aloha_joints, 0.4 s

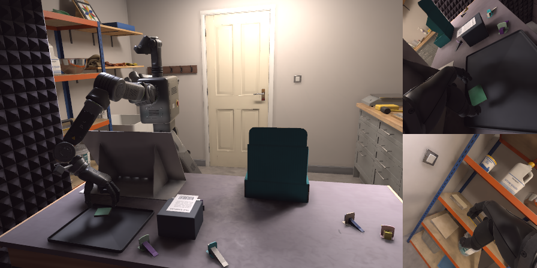R joints 69 90 -54 132 65 -48 39, 425 -298 1204, 41 11 -91, 87 24 42, 57, tips 15 10 124, 24 83 126, 7 83 125, -10 40 67, -21 39 59. L joints -10 106 -60 65 123 -73 146, 21 738 943, -2 -1 -100, 98 19 -2, 70, tips 15 -4 124, 24 -89 125, 7 -89 125, -10 -41 66, -21 -39 60. Torso joints 390. Base. Camera -455 1595 1414, 12 -96 -24, -99 -12 -4
[-0.173, 1.845, -1.051, 1.143, 2.146, -1.280, 2.542, 0.73, 0.015, -0.004, 0.124, 0.024, -0.089, 0.125, 0.007, -0.089, 0.125, -0.010, -0.041, 0.066, -0.021, -0.039, 0.060, 1.203, 1.564, -0.946, 2.312, 1.140, -0.833, 0.683, 0.60, 0.015, 0.010, 0.124, 0.024, 0.083, 0.126, 0.007, 0.083, 0.125, -0.010, 0.040, 0.067, -0.021, 0.039, 0.059, 0.390, 0.000, 0.000, 0.000]

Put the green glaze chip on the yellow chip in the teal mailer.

[-0.187, 1.770, -1.012, 1.094, 2.097, -1.275, 2.563, 0.73, 0.015, -0.004, 0.124, 0.024, -0.089, 0.125, 0.007, -0.089, 0.125, -0.010, -0.041, 0.066, -0.021, -0.039, 0.060, 1.203, 1.563, -0.946, 2.312, 1.139, -0.834, 0.684, 0.60, 0.015, 0.010, 0.124, 0.024, 0.083, 0.126, 0.007, 0.083, 0.125, -0.010, 0.040, 0.067, -0.021, 0.039, 0.059, 0.390, 0.000, 0.000, 0.000]
